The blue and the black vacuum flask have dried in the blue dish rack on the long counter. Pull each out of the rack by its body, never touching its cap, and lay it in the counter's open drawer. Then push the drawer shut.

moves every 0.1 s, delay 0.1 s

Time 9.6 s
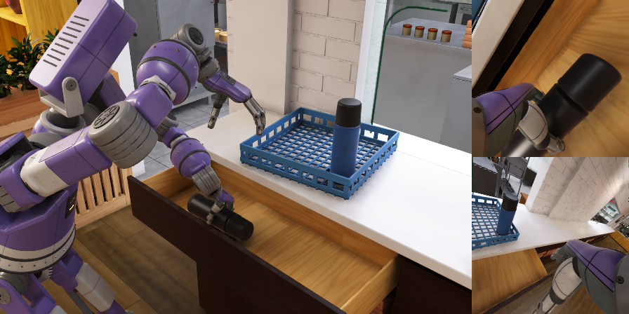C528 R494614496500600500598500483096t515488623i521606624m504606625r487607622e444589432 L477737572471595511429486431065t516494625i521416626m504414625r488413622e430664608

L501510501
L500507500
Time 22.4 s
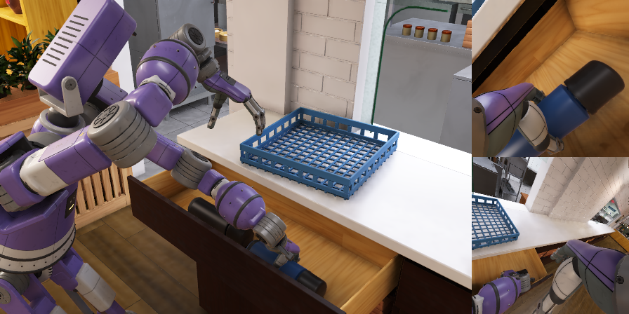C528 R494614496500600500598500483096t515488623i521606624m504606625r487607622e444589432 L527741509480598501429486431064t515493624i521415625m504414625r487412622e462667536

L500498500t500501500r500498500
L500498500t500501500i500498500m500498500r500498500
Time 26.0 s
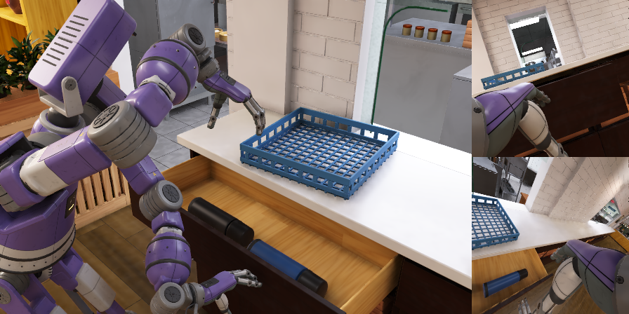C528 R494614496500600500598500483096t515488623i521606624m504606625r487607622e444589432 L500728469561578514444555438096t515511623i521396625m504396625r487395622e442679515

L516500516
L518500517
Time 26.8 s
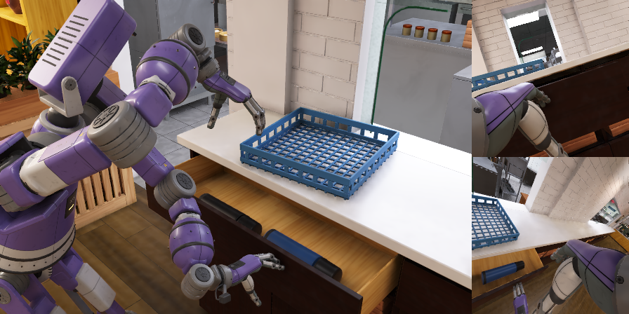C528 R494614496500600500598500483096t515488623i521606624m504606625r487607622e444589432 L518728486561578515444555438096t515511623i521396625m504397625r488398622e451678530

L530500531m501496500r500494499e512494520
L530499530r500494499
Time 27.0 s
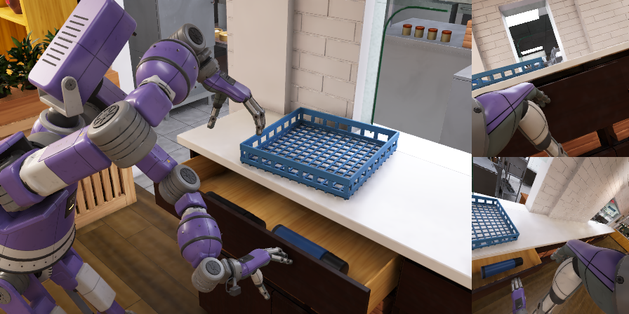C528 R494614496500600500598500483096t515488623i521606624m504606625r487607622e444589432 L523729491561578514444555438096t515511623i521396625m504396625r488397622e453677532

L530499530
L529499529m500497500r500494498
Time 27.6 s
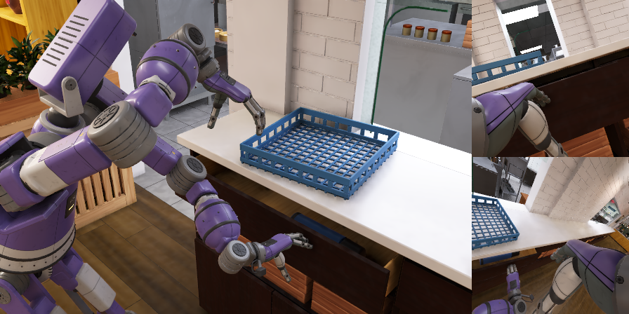C528 R494614496500600500598500483096t515488623i521606624m504606625r487607622e444589432 L539728507561578514444555438096t515511623i521396625m504395626r488395621e457674541

L520500520r499494499
L518499518r499495499
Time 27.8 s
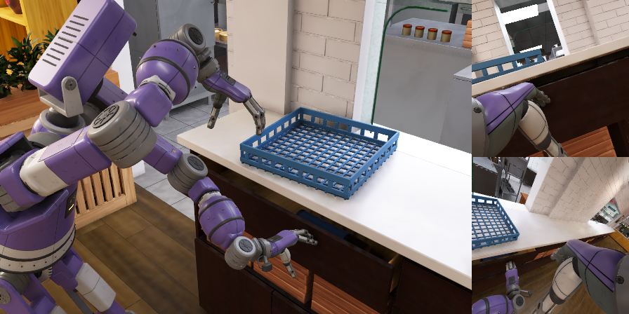C528 R494614496500600500598500483096t515488623i521606624m504606625r487607622e444589432 L543728511561578514444555438096t515511623i521396625m505395626r488395621e458674542

L515499516m499499499
L513499514
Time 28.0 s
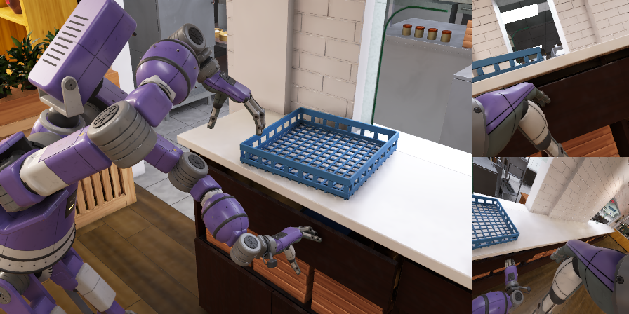C528 R494614496500600500598500483096t515488623i521606624m504606625r487607622e444589432 L546728514561578514444555438096t515511623i521396625m504394626r487395622e458673542

L512500513m499500499e504494501
L510500511m500501500e504495501
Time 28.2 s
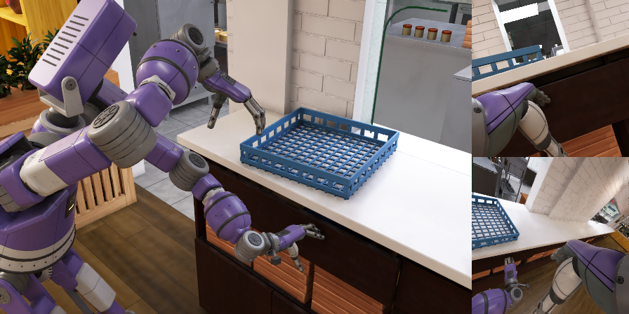C528 R494614496500600500598500483096t515488623i521606624m504606625r487607622e444589432 L549728517561578514444555438096t515511623i521396625m504394625r487394621e459672543

L508500509
L505501505r500503501
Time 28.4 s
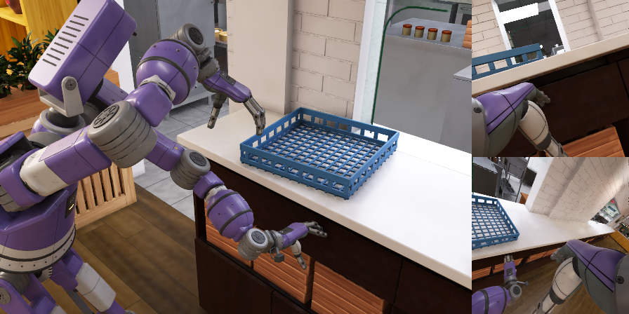C528 R494614496500600500598500483096t515488623i521606624m504606625r487607622e444589432 L551728519561578515444555438096t515511623i521396625m504394625r487391620e460671543

L504499504r500504501
L503500503
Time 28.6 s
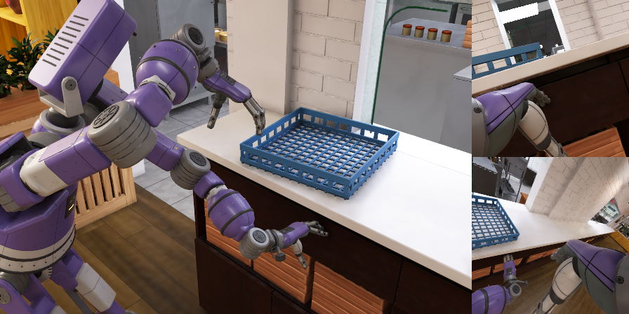C528 R494614496500600500598500483096t515488623i521606624m504606625r487607622e444589432 L552728519561578515445555438096t515511623i521396625m504395625r487394621e460671543

Lr501501500
hold
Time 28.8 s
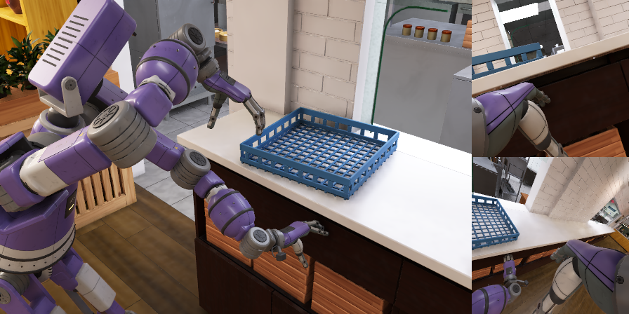C528 R494614496500600500598500483096t515488623i521606624m504606625r487607622e444589432 L552728520561578515445555438096t515511623i521396625m504396625r487396622e460671543

Lr500499500
Lr500498500
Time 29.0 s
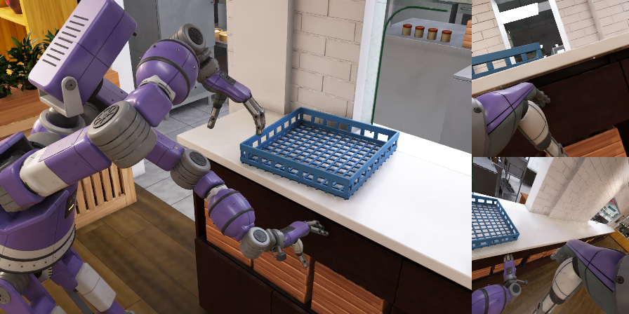C528 R494614496500600500598500483096t515488623i521606624m504606625r487607622e444589432 L552728520561578515445555438096t515511623i521396625m504396625r488397622e460671543

Lm500499501
Lr500497500
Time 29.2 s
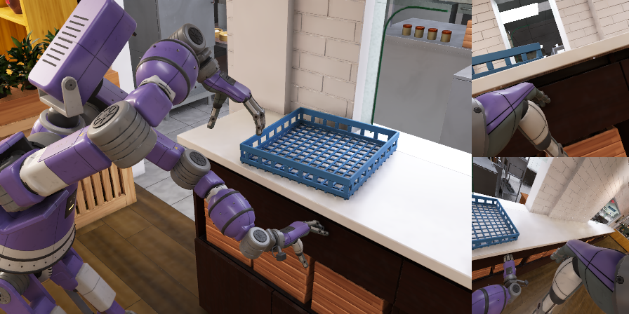C528 R494614496500600500598500483096t515488623i521606624m504606625r487607622e444589432 L552728520561578515445555438096t515511623i521396625m504396625r488397622e460671543

hold
Lr500497499
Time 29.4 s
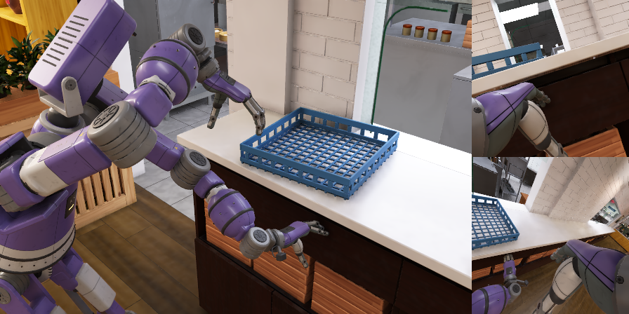C528 R494614496500600500598500483096t515488623i521606624m504606625r487607622e444589432 L552728520561578515445555438096t515511623i521396625m504396626r488397622e460671543

Lr500496499
Lm501499499
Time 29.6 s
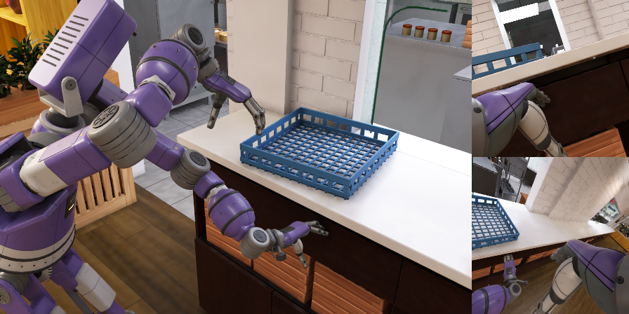C528 R494614496500600500598500483096t515488623i521606624m504606625r487607622e444589432 L552728520561578515445555438096t515511623i521396625m504396626r488397622e460671543

Lr500496499
hold
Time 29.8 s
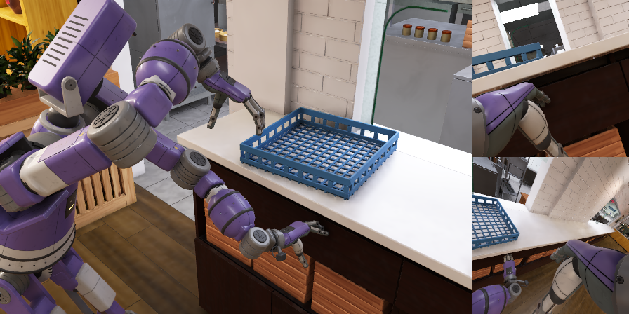C528 R494614496500600500598500483096t515488623i521606624m504606625r487607622e444589432 L552728520561578515445555438096t515511623i521396625m504396626r488396622e460671543

hold
Lm499500500r500495498
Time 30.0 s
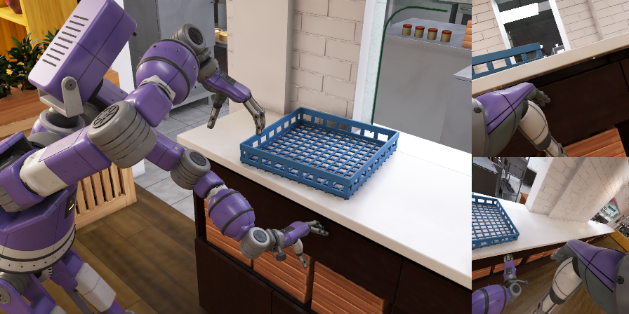C528 R494614496500600500598500483096t515488623i521606624m504606625r487607622e444589432 L552728520561578515445555438096t515511623i521396625m505396625r488396622e460671543

hold
hold
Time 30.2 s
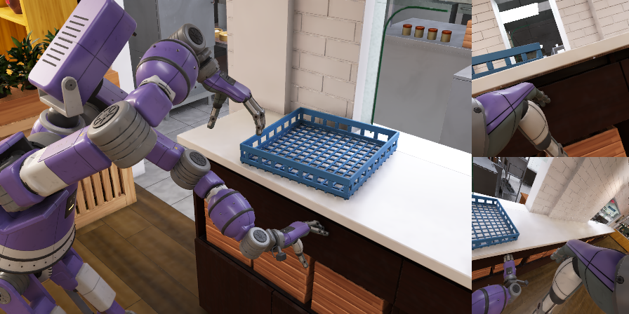C528 R494614496500600500598500483096t515488623i521606624m504606625r487607622e444589432 L552728520561578515445555438096t515511623i521396625m504396625r488396622e460671543

Lr500495499
hold
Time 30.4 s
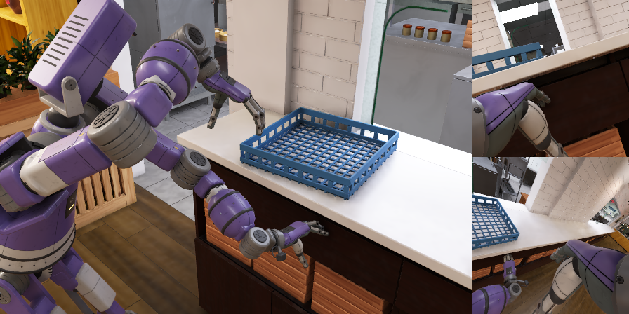C528 R494614496500600500598500483096t515488623i521606624m504606625r487607622e444589432 L552728520561578515445555438096t515511623i521396625m504396625r488396621e460671543

hold
Lr500494499
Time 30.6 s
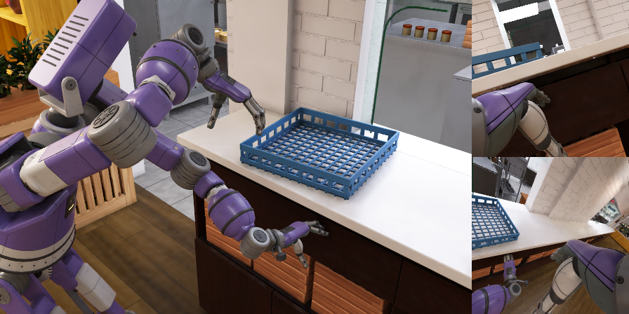C528 R494614496500600500598500483096t515488623i521606624m504606625r487607622e444589432 L552728520561578515445555438096t515511623i521396625m504396625r488396622e460671543

hold
hold
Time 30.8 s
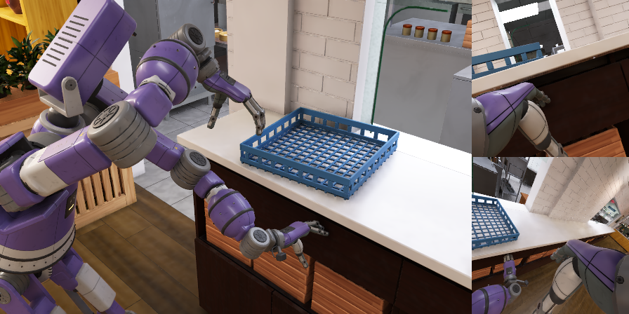C528 R494614496500600500598500483096t515488623i521606624m504606625r487607622e444589432 L552728520561578515445555438096t515511623i521396625m504396625r488396622e460671543

hold
hold
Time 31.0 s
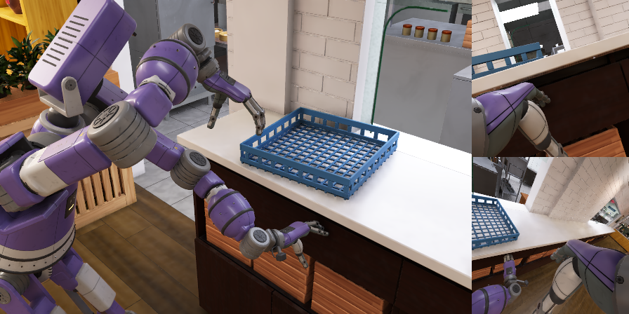C528 R494614496500600500598500483096t515488623i521606624m504606625r487607622e444589432 L552728520561578515445555438096t515511623i521396625m504396625r488396622e460671543

Lr499494498
hold
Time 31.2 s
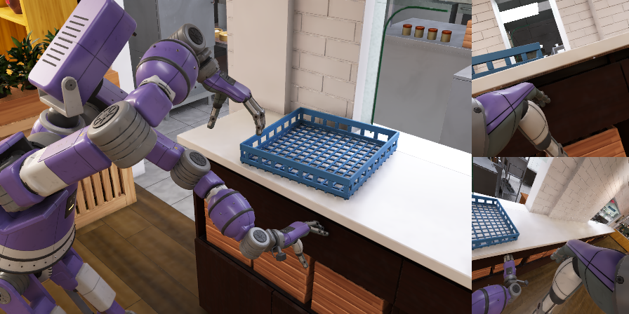C528 R494614496500600500598500483096t515488623i521606624m504606625r487607622e444589432 L552728520561578515445555438096t515511623i521396625m504396625r488396622e460671543

Lr499493498
hold
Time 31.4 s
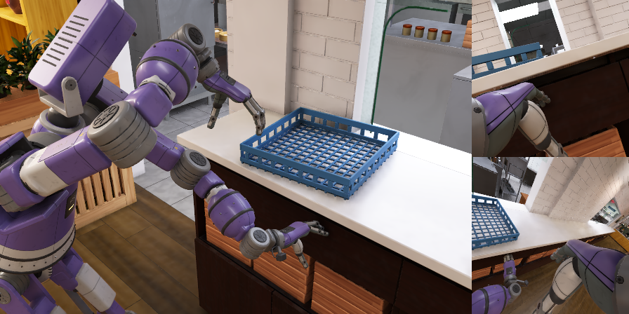C528 R494614496500600500598500483096t515488623i521606624m504606625r487607622e444589432 L552728520561578515445555438096t515511623i521396625m504396625r487396622e460671543

hold
Lr500493498
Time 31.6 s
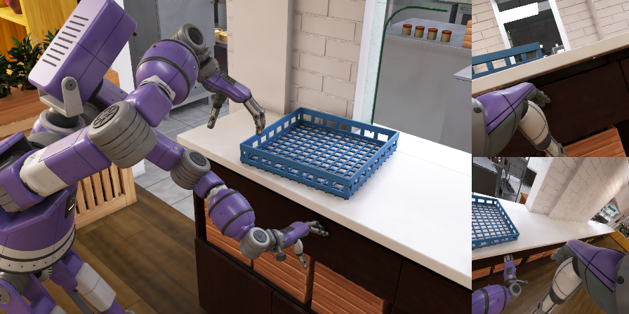C528 R494614496500600500598500483096t515488623i521606624m504606625r487607622e444589432 L552728519561578515445555438096t515511623i521396625m504396625r487396622e460671543

hold
hold
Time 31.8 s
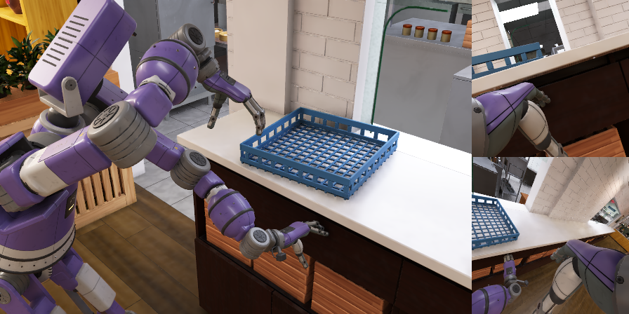C528 R494614496500600500598500483096t515488623i521606624m504606625r487607622e444589432 L552728519561578515445555438096t515511623i521396625m504396625r487396622e460671543

hold
hold
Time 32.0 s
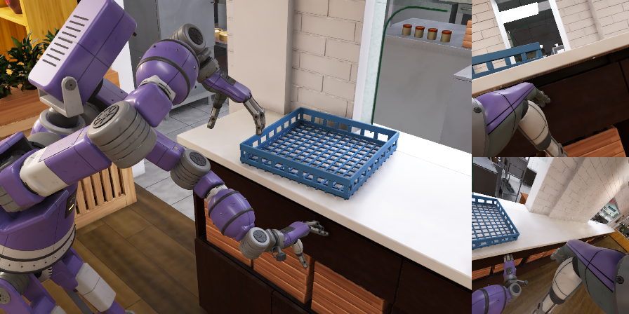C528 R494614496500600500598500483096t515488623i521606624m504606625r487607622e444589432 L552728519561578515445555438096t515511623i521396625m504396625r487396622e460671543

hold
hold
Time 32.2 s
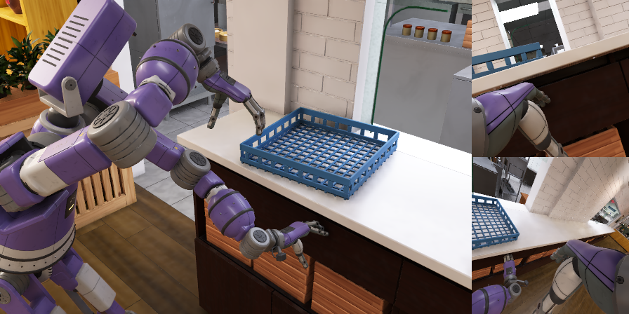C528 R494614496500600500598500483096t515488623i521606624m504606625r487607622e444589432 L552728519561578515445555438096t515511623i521396625m504396625r488396622e460671543

hold
Lr500493497
L499500500
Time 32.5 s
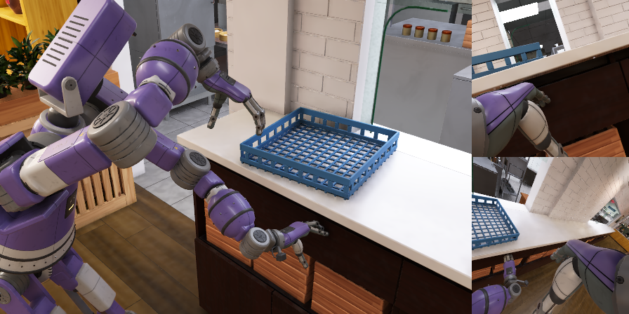C528 R494614496500600500598500483096t515488623i521606624m504606625r487607622e444589432 L552728519561578515445555438096t515511623i521396625m504396625r488396622e460671543

L493500494
L485500486
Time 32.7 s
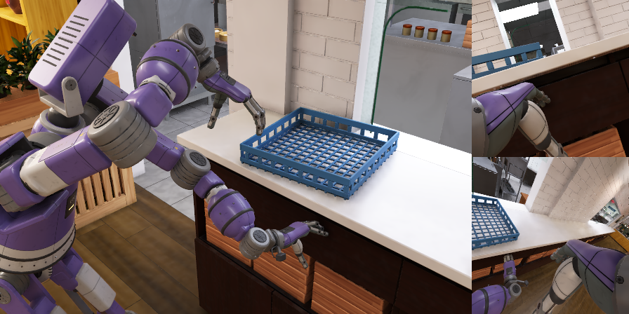C528 R494614496500600500598500483096t515488623i521606624m504606625r487607622e444589432 L552728519561578515445555438096t515511623i521396625m504396625r488392620e460671543

L477501477r500501501
L474500474r500505502
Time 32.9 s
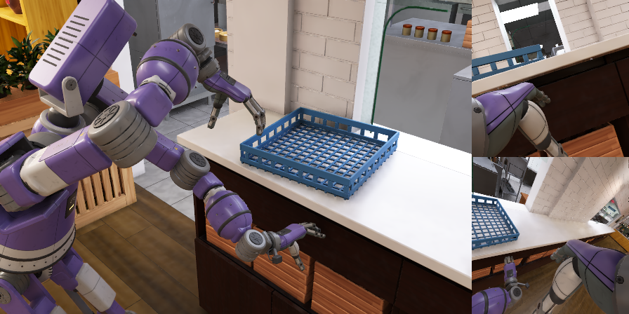C528 R494614496500600500598500483096t515488623i521606624m504606625r487607622e444589432 L548728516561578515444555438096t515511623i521396625m504396625r487389619e459672543

L476500476r500506502
L480501480
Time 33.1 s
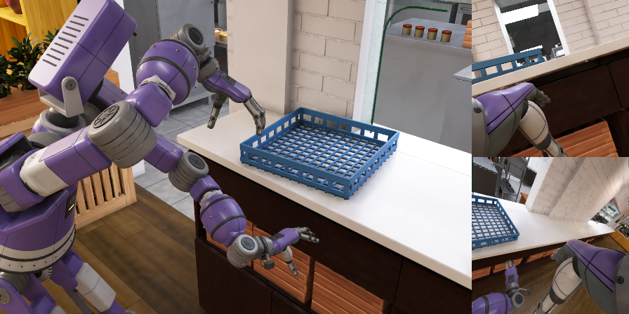C528 R494614496500600500598500483096t515488623i521606624m504606625r487607622e444589432 L542728510561578514444555438096t515511623i521396625m504396625r488392620e458673543

L484500484r500502501
L490500489e500499495
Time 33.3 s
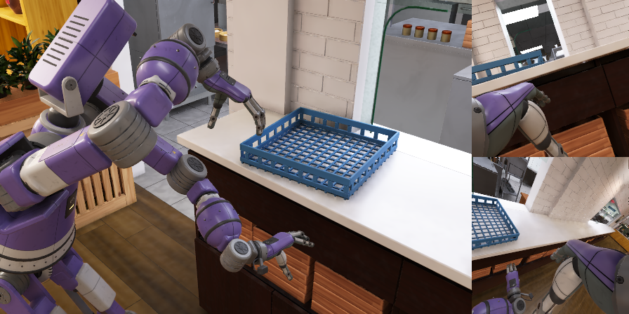C528 R494614496500600500598500483096t515488623i521606624m504606625r487607622e444589432 L538728506561578514444555438096t515511623i521396625m504396625r488395621e457674542

L495500495
hold
